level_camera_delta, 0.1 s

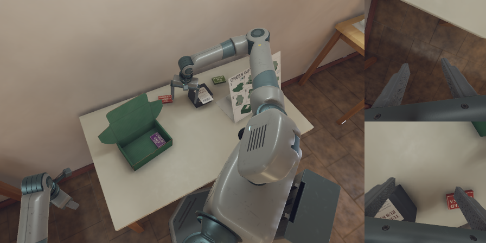R 52 1006 763, 0 100 -1, -99 0 17, 119. L -442 990 192, 0 100 0, 85 0 -52, 64. Base. Camera 1149, 4 85 52, 100 -4 0

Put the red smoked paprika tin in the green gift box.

R438519555501480500500 L500500500500500500500 B500500500
